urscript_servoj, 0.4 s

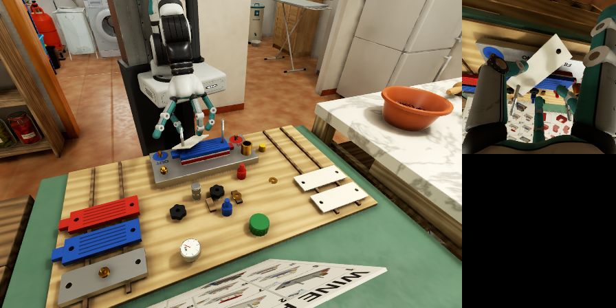R joints 18 -7 137 4 30 -54, 460 -121 106, 35 -8 -93, 80 54 25, 68, tips 0 -42 147, 111 -36 131, 25 34 147, -25 34 146, -113 -37 129. Torso joints 527. Base. Camera 983 -384 481, -61 48 -63, 60 80 3
servoj([0.3171, -0.1307, 2.3926, 0.0738, 0.5184, -0.9343])
rq_move(145)
set_thumb([0.000, -0.042, 0.147])
set_index([0.111, -0.036, 0.131])
set_middle([0.025, 0.034, 0.147])
set_ring([-0.025, 0.034, 0.146])
set_little([-0.113, -0.037, 0.129])
set_torso([0.527])
set_base([0.000, 0.000, 0.0000])

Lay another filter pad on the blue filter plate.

servoj([0.3169, -0.1513, 2.4508, 0.0571, 0.4365, -1.0329])
set_index([0.113, -0.037, 0.128])
set_little([-0.112, -0.036, 0.130])
